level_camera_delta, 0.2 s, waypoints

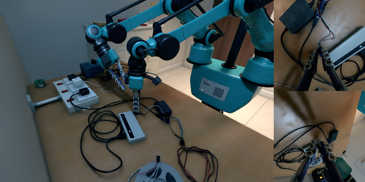R -51 325 578, 53 78 -33, 83 -56 2, 15. L 4 392 500, 0 100 0, -14 0 -99, 12. Camera 429, 1 53 85, 100 -1 0

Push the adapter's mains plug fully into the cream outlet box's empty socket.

R500500500 L499513500
